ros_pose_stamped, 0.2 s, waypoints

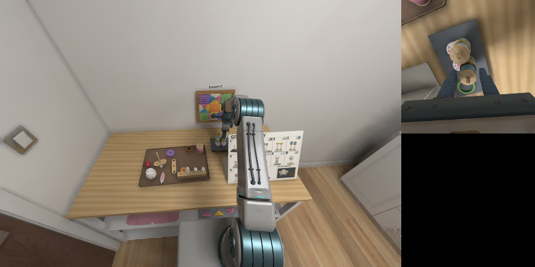R 699 -66 865, -1 0 -100, 98 -22 -1, 41. Base. Camera 6 145 1562, 71 -5 -70, -7 -100 0
pose: {position: {x: 0.6992, y: -0.0664, z: 0.8654}, orientation: {x: -0.780, y: -0.625, z: 0.005, w: 0.002}}
gripper: {position: 0.0413}
base: {forward: 0.0000, left: 0.0000, turn_left: 0.000}

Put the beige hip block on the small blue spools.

pose: {position: {x: 0.6984, y: -0.0653, z: 0.8843}, orientation: {x: -0.780, y: -0.625, z: 0.005, w: 0.003}}
